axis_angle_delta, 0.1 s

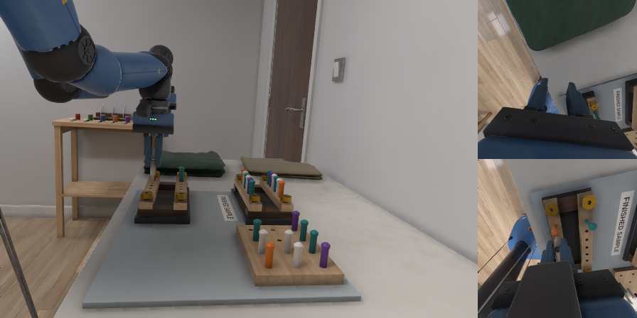R 406 211 891, 0 0 -100, 96 -28 0, 14. L 464 431 938, 0 0 -100, 68 -73 0, 38. Base. Camera 232 -641 1067, 43 89 -18, 90 -42 7

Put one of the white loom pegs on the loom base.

right position: 0.0 0.0 -0.9; gripper: 0.0
left position: 0.0 0.0 0.0
base: 0.0 0.0 0.0
